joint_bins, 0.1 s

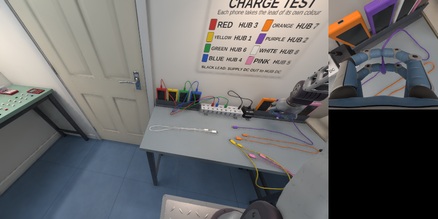R joints 34 38 101 -13 10 100, 844 -401 961, 41 -33 -85, -54 -84 6, 0, tips 18 -9 131, 18 4 131, -18 11 128, -18 -12 129. Torso joints 438. Base. Head 9 42. Camera 281 203 1415, 73 11 -67, 15 -99 0

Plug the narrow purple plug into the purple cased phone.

132 125 133 85 106 166 0 128 128 128 128 128 128 128 128 128 128 128 128 128 128 128 128 128 128
